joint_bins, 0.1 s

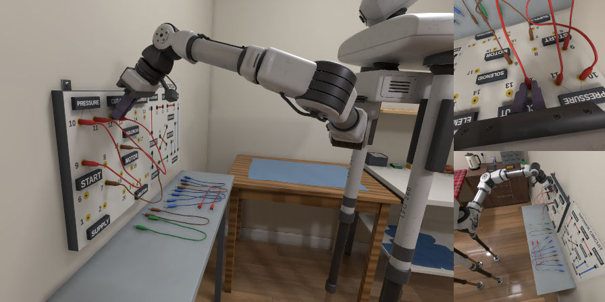R joints -60 107 78 85 -92 -68 -22, 897 126 1169, 61 -7 -79, 13 99 1, 11. Torso joints 661. Base. Camera 618 771 1247, 0 -97 -24, -100 -1 6

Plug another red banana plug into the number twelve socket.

129 128 128 127 128 128 128 0 128 128 128 128
